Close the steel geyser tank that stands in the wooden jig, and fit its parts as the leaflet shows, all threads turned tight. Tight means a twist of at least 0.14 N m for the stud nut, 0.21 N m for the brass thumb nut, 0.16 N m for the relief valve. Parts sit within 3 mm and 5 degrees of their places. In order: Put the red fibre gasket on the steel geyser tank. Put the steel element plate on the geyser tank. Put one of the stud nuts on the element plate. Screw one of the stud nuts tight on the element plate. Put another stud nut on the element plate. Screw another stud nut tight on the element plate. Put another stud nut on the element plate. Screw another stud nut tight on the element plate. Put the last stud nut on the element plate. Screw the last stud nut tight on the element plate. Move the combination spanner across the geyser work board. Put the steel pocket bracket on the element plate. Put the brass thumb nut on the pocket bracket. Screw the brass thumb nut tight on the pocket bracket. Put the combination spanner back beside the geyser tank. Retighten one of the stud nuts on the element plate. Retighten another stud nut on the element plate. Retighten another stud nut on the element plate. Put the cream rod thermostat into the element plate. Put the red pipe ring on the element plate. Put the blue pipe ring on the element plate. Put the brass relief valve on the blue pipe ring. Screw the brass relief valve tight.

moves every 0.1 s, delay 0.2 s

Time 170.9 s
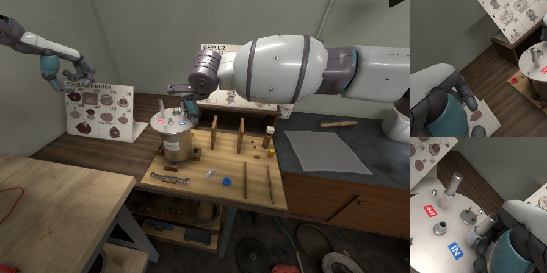C540 R488589381500600500474500597000t526541633i528567635m509555579e600521309 L397553372499600500462500407016t524467633i526417635m508445593e332539257 E511540

R504501500500518500500
R504501500500518500500t498513494
R504501499500517499500t499514494
R504502499500517499500
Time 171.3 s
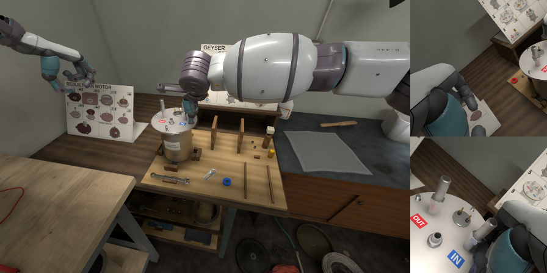C540 R488589381499600500499500600000t528547632i528562633m509555579e595519311 L397553372499600500462500407016t524467633i526417635m508445593e332539257 E511540

R505502499500518500500t499514493
R504502499500518500500
R504501499500517499500i503486492
R504501499500517499500i502489493
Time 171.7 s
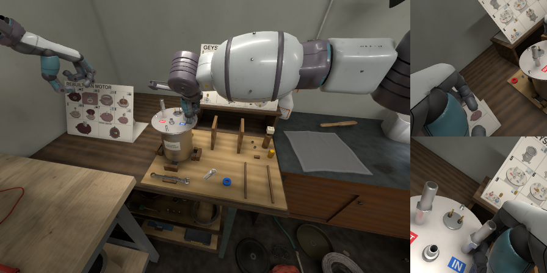C540 R488589380499600500524500597000t527548632i528562634m509555579e589518313 L397553372499600500462500407016t524467633i526417635m508445593e332539257 E511540

R504501499500518500500
R504502499500518500500i502489493
R503502499499517500500
R503502499499517500500
